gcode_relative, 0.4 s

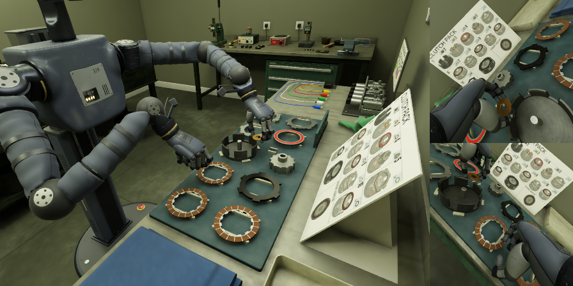R 497 -15 60, -7 8 -99, 98 19 -6, 19, tips 17 23 106, 17 70 107, 7 43 74, -10 41 66, -21 39 59. L 631 209 78, 3 -1 -100, -92 40 -3, 35, tips 15 -21 124, 24 -71 125, 6 -70 125, -10 -40 58, -21 -41 53. Base. Camera 856 -522 513, -41 75 -52, 89 45 -6

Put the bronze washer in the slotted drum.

T2 G91 G1 X-54.1 Y-21.4 Z-2.6 A-0.1 B0.4 C-9.3 S19.7
T2 M100 (ring) 0.0 -0.7 -1.3
T2 M100 (little) -0.3 -0.8 -1.7
